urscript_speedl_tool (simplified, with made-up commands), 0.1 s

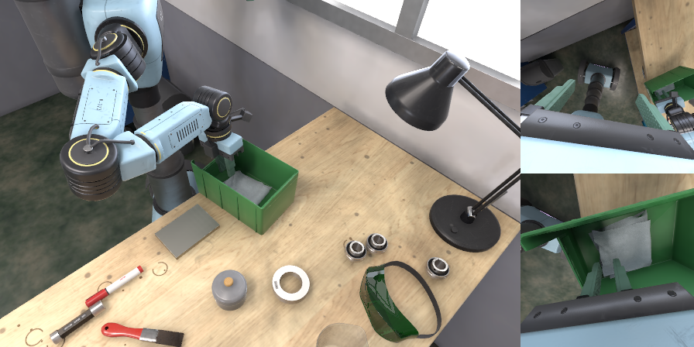R -92 732 650, 9 99 -9, 77 -13 -62, 22. L -35 406 1015, 0 100 0, 15 0 -99, 110. Camera 804, 0 76 66, 100 0 0

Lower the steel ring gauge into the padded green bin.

right: speedl(in_tool([0.012, 0.117, -0.167, 0.27, 0.01, 0.01]), a=5)
right: rq_move(203)
left: speedl(in_tool([0.000, 0.000, 0.000, 0.00, 0.00, 0.00]), a=5)
left: rq_move(0)
